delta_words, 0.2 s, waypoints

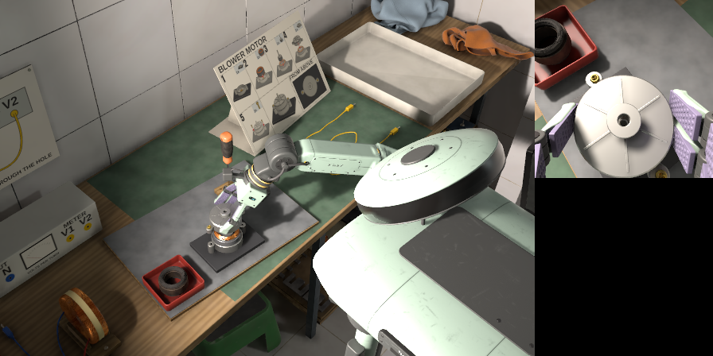R -107 1170 1066, -57 82 -5, -8 0 100, 80. Base. Camera 2148, 0 70 72, 100 0 0

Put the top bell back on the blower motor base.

R down 12 close 12
